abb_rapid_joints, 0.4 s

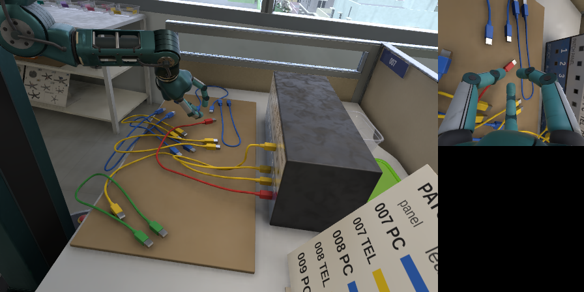R joints -17 -7 96 37 -86 29, 390 194 68, 53 36 -76, 80 -50 32, 24, tips 0 -20 152, 17 10 152, -18 10 153. Torso joints 762. Base. Camera 474 -535 442, -2 82 -57, 100 7 7
MoveAbsJ [-17.1,-6.8,96.4,37.4,-85.6,28.9], vmax, fine, tool0;
g_MoveTo 24.2;
Set_thumb [0.0,-20.4,152.2];
Set_index [17.5,10.1,152.4];
Set_middle [-17.8,10.3,152.6];
Set_torso [762.3];
Set_base [0.0,0.0,0.0];

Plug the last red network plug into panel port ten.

MoveAbsJ [-18.8,-0.9,81.8,38.1,-77.4,25.1], vmax, fine, tool0;
g_MoveTo 24.3;
Set_thumb [0.0,-20.0,152.2];
Set_index [17.3,9.8,152.3];
Set_middle [-18.0,10.2,152.5];
